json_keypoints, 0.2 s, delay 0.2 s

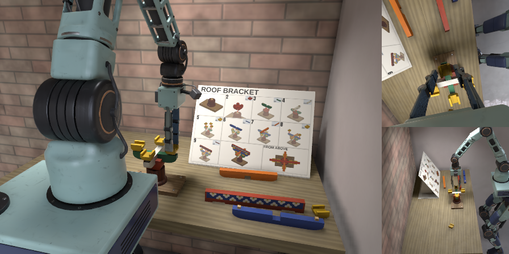R 429 -30 170, -1 2 -100, -100 1 1, 51. Base. Camera -363 -284 524, 91 22 -35, 24 -97 0
{"arm": {"points": [430.1, -33.0, 290.0, 463.9, -30.7, 169.6, 393.4, -29.8, 170.5]}, "base": [0.0, 0.0, 0.000]}

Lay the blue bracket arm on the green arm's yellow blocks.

{"arm": {"points": [417.6, -70.8, 319.5, 445.7, -68.4, 199.2, 386.4, -67.6, 199.9]}, "base": [0.2, 0.0, 0.000]}
